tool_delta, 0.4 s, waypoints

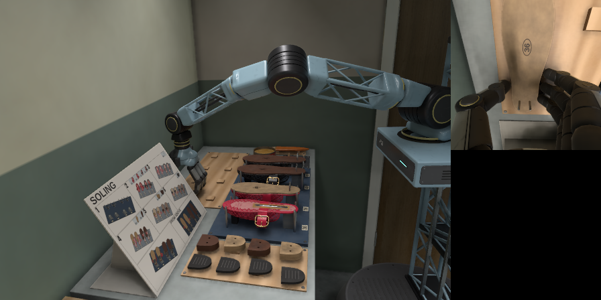R -189 586 1222, 0 100 0, 97 0 -26, 60, tips 0 -43 176, 30 42 178, 0 40 178, -30 37 178. Camera 604, -2 33 94, 100 6 0

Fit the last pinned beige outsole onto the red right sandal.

R500500500500500500477t500524494i500485498m500485498r500487497
